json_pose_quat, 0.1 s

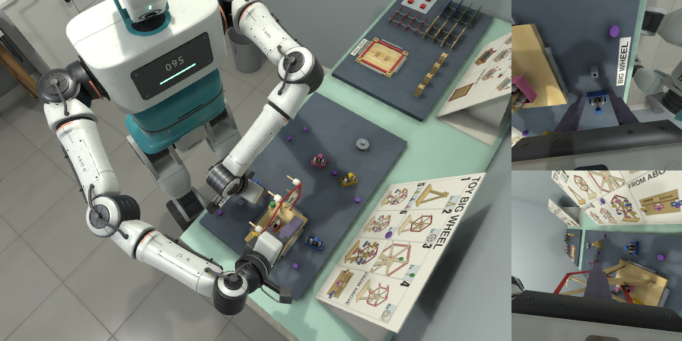R 570 28 186, -22 84 -50, 12 -48 -87, 0. L 374 44 40, -13 41 -91, -96 -30 0, 60. Base. Camera 744 -178 972, -39 24 -89, 60 80 -5
{"right": {"position": [0.570, 0.028, 0.186], "rotation": [0.496, -0.859, -0.109, 0.064], "gripper": 0.000}, "left": {"position": [0.374, 0.044, 0.040], "rotation": [0.129, -0.786, 0.579, 0.175], "gripper": 0.060}, "base": [0.000, 0.000, 0.000]}

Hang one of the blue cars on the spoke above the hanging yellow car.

{"left": {"position": [0.373, 0.044, 0.038], "rotation": [0.129, -0.786, 0.580, 0.174]}}
